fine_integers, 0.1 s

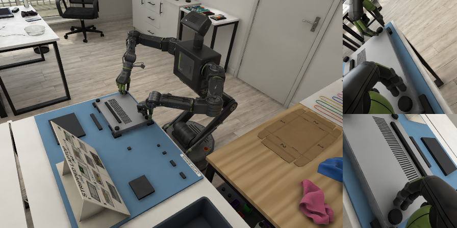R 470 -146 60, -1 -1 -100, 83 56 -1, 35, tips 15 22 124, 24 71 125, 6 72 125, -10 40 64, -22 40 57. L 469 148 62, 0 0 -100, -1 100 0, 35, tips 15 -22 124, 24 -71 125, 6 -72 125, -10 -41 63, -22 -39 56. Base. Camera 983 1070 954, -46 -62 -64, -83 55 7
46995,-14586,6043,-14663,-27751,163,3515,1461,2154,12395,2396,7124,12498,605,7215,12545,-961,4021,6390,-2160,3971,5693,46871,14830,6155,200,-31403,-48,3503,1454,-2150,12440,2416,-7145,12501,588,-7161,12487,-992,-4097,6273,-2156,-3903,5607,0,0,0

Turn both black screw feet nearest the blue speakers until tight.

47161,-14606,6123,-9982,-29793,64,3506,1525,2153,12401,2395,7081,12502,599,7208,12549,-961,4023,6577,-2106,3915,5926,46961,14807,6105,5370,-30961,8,3510,1472,-2177,12446,2416,-7106,12501,585,-7123,12486,-993,-4083,6454,-2071,-3802,5741,4,-8,-1
